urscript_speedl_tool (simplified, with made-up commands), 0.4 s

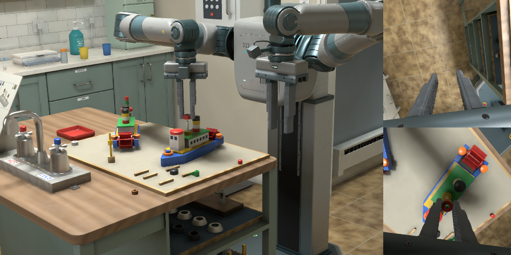R -27 463 1790, 0 100 0, 99 0 -16, 22. L 209 401 1411, 0 100 0, -65 0 76, 40. Base. Camera 611, -1 27 96, 100 3 0

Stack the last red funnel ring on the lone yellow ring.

right: speedl(in_tool([0.003, 0.000, 0.024, 0.00, 0.00, 0.00]), a=5)
right: rq_move(255)
left: speedl(in_tool([0.000, 0.000, 0.000, 0.00, 0.00, 0.00]), a=5)
left: rq_move(176)
set_base([0.000, 0.000, 0.000])
